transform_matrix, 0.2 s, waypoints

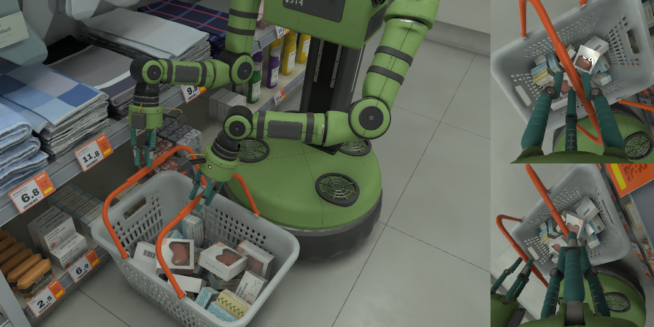R 485 -246 419, 36 17 -92, -4 -98 -20, 24. L 495 -59 390, 35 -21 -91, -4 -98 21, 34. Camera 1073 402 1149, -65 -38 -65, -54 84 5
right matrix: 0.934 -0.040 0.355 0.485 -0.108 -0.979 0.174 -0.246 0.341 -0.200 -0.918 0.419; gripper: 0.024
left matrix: 0.935 -0.038 0.354 0.495 0.041 -0.976 -0.214 -0.059 0.353 0.214 -0.911 0.390; gripper: 0.034

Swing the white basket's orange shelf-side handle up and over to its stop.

right matrix: 0.933 -0.040 0.356 0.486 -0.119 -0.972 0.202 -0.242 0.338 -0.231 -0.912 0.416
left matrix: 0.935 -0.038 0.352 0.495 0.041 -0.976 -0.213 -0.058 0.352 0.214 -0.911 0.390
